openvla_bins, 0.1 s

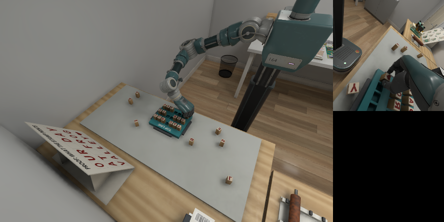R 120 24 909, 8 67 73, 85 34 -40, 7, tips 16 32 124, 16 62 125, 7 45 63, -10 43 56, -22 42 51. Base. Camera 1572, -4 -67 -74

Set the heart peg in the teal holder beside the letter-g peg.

128 128 128 128 128 128 21 128 128 128 128 128 128 128 128 128 128 128 128 128 128 128 128 128 128
